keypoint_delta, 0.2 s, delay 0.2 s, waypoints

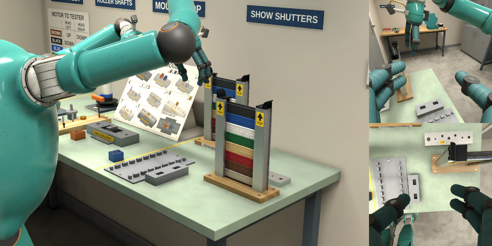R 27 327 1520, 17 98 10, 68 -4 -73, 57, tips 0 -38 146, 12 36 147, -12 36 147. L -129 277 1698, 39 21 -90, -92 6 -38, 70, tips 0 44 146, 12 -43 147, -12 -43 147. Base. Camera 652, 0 29 96, 100 0 0

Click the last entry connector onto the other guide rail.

R459502490506496514512497507t500499500i500502500m500502500 L501501501494498497503500500t500501500i500499500m500499500 B500500500
